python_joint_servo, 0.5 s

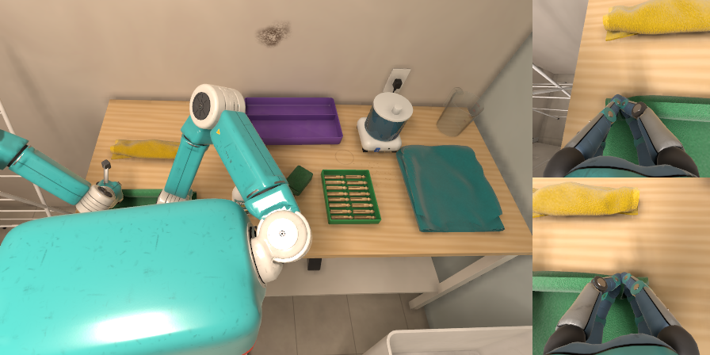R joints 108 7 -125 116 -135 69 114, 395 -50 53, 66 -3 -75, -61 -61 -51, 1, tips 0 -5 124, 5 0 127, 0 9 123, -8 0 119. L joints 93 33 -122 124 -151 76 82, 423 157 54, 66 6 -75, 47 -81 35, 1, tips 0 2 124, 5 0 128, 0 -12 122, -7 0 123. Torso joints 554. Base. Camera -205 -152 992, 54 -15 -83, -18 -98 7
right.servo_j([1.878, 0.130, -2.190, 2.019, -2.363, 1.199, 1.996])
right.gripper.move(0.001)
right.move_thumb(0.000, -0.005, 0.124)
right.move_index(0.005, 0.000, 0.127)
right.move_middle(0.000, 0.009, 0.123)
right.move_ring(-0.008, 0.000, 0.119)
left.servo_j([1.615, 0.584, -2.131, 2.169, -2.644, 1.321, 1.426])
left.gripper.move(0.001)
left.move_thumb(0.000, 0.002, 0.124)
left.move_index(0.005, 0.000, 0.128)
left.move_middle(0.000, -0.012, 0.122)
left.move_ring(-0.007, 0.000, 0.123)
torso.move(0.554)
base.move(0.000, 0.000, 0.000)

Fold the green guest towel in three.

right.servo_j([1.871, 0.119, -2.191, 2.024, -2.354, 1.215, 2.001])
right.gripper.move(0.000)
right.move_thumb(0.000, 0.017, 0.106)
right.move_index(-0.028, 0.000, 0.095)
right.move_middle(0.000, -0.021, 0.098)
right.move_ring(0.011, 0.000, 0.103)
left.servo_j([1.607, 0.575, -2.141, 2.177, -2.644, 1.342, 1.436])
left.gripper.move(0.000)
left.move_thumb(0.000, -0.020, 0.106)
left.move_index(-0.035, 0.000, 0.095)
left.move_middle(0.000, 0.015, 0.101)
left.move_ring(0.021, 0.000, 0.098)
